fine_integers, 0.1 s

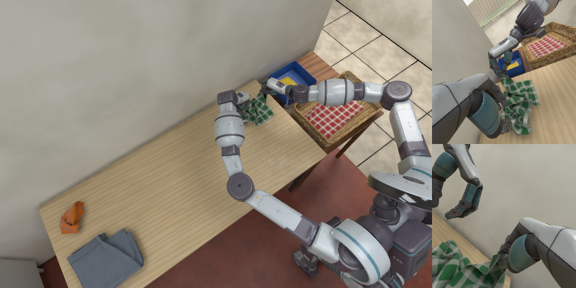R 980 -143 152, 52 15 -84, 81 22 54, 0, tips 21 48 153, 31 63 155, 6 59 154. L 941 55 173, 1 0 -100, -34 94 0, 31, tips 21 -32 153, 30 -84 155, 6 -84 155. Base. Camera 291 626 1500, 37 -22 -90, -57 -82 -4
98029,-14304,15207,16622,21651,6410,0,2114,4813,15350,3065,6282,15503,624,5897,15392,94105,5464,17280,-5369,30888,-51,3080,2148,-3246,15309,2998,-8352,15473,567,-8381,15456,0,0,0

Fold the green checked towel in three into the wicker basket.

98821,-14480,16116,17141,21668,5817,0,2570,8478,13628,2780,3673,14238,701,4889,14797,94093,5472,17154,-5372,30896,-46,3088,2164,-3240,15306,2996,-8358,15471,569,-8387,15452,-5,-7,0
